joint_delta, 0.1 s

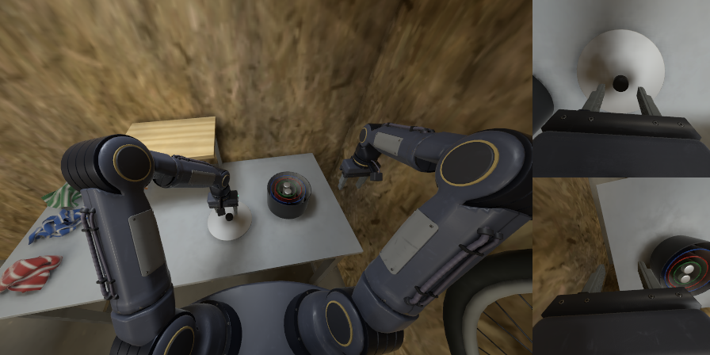R joints -3 19 -20 93 -14 64 -11, 449 -360 212, 0 -1 -100, 0 100 -1, 59. L joints -16 43 -6 103 -24 41 30, 460 122 69, 0 0 -100, 0 100 0, 58. Torso joints 521. Base. Head -5 48. Camera 52 -8 733, 66 -6 -75, -9 -100 0

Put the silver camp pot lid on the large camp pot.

L500505499500499496501497 B500500500
